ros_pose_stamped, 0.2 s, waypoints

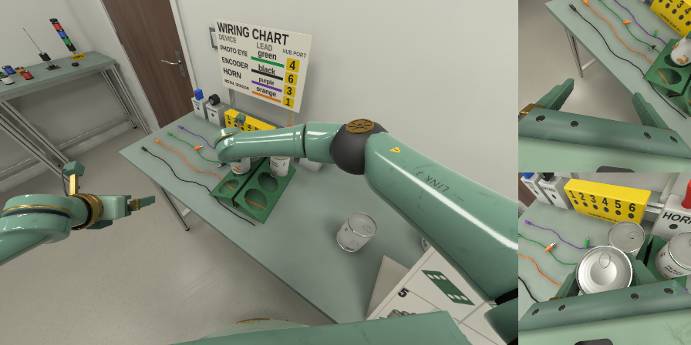R 644 14 992, 72 -7 -69, -10 -100 0, 74. L 436 312 1019, 67 -7 -74, -10 -100 0, 106. Base. Camera 121 -7 1448, 66 -6 -75, -10 -100 0
right_pose: {position: {x: 0.6443, y: 0.0143, z: 0.9915}, orientation: {x: 0.919, y: -0.044, z: 0.392, w: 0.020}}
right_gripper: {position: 0.0742}
left_pose: {position: {x: 0.4363, y: 0.3123, z: 1.0189}, orientation: {x: 0.931, y: -0.045, z: 0.361, w: 0.018}}
left_gripper: {position: 0.1059}
base: {forward: 0.0000, left: 0.0000, turn_left: 0.000}

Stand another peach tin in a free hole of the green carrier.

right_pose: {position: {x: 0.6416, y: 0.0128, z: 0.9670}, orientation: {x: 0.919, y: -0.043, z: 0.392, w: 0.020}}
right_gripper: {position: 0.0641}
left_pose: {position: {x: 0.4359, y: 0.3123, z: 1.0189}, orientation: {x: 0.931, y: -0.045, z: 0.361, w: 0.018}}
base: {forward: -0.0001, left: -0.0002, turn_left: 0.000}
